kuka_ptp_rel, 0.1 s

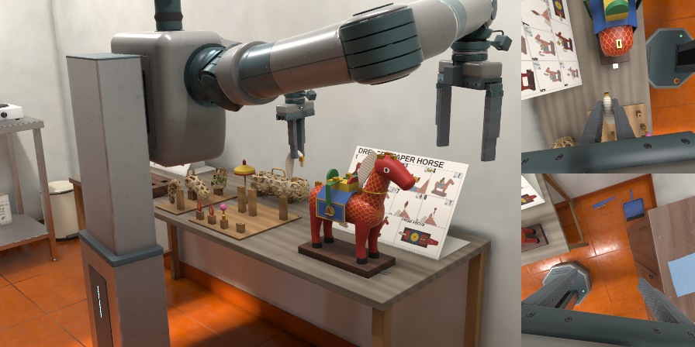R joints 35 101 -23 115 -77 96 -143, 383 -578 1173, 0 0 -100, -29 -96 0, 128. L joints 96 39 -106 111 -90 75 -10, 560 172 1002, 1 -3 -100, -99 -13 0, 20. Torso joints 798. Base. Camera -555 -1248 1427, 54 80 -26, 82 -57 -4

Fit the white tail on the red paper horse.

L: PTP_REL {A1 0.29, A2 -2.53, A3 0.74, A4 0.05, A5 0.54, A6 0.80, A7 2.39}
L: GRIP(17.8)
